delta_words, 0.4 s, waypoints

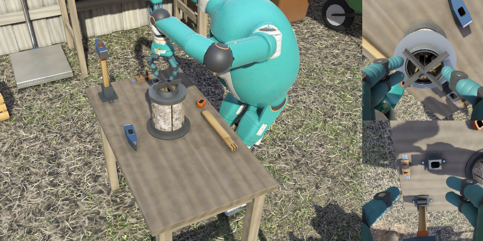R -119 803 1700, 0 100 -1, 40 -1 -91, 63, tips 0 -40 146, 12 39 146, -12 39 146. L -71 862 1344, 2 100 0, -94 2 35, 50, tips 0 34 145, 12 -33 146, -12 -33 147. Base. Camera 1879, 0 63 77, 100 1 0

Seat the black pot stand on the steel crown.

R right 0 open 1t500499500i500500500m500500500 L left 11 up 37 near 31 tipaway 0t500500500i500500500 B500500500
